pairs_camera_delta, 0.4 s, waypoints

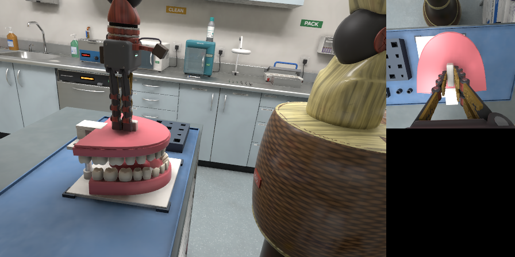R -160 -19 572, -10 92 37, -11 36 -92, 17. Base. Camera 404, 10 -92 -38

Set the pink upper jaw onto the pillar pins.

position x=+6 y=-1 z=+43 rotation rx=+0.5 ry=+0.1 rz=-0.1 grip=-17 | base forward=+0 left=+0 turn_left=+0.0
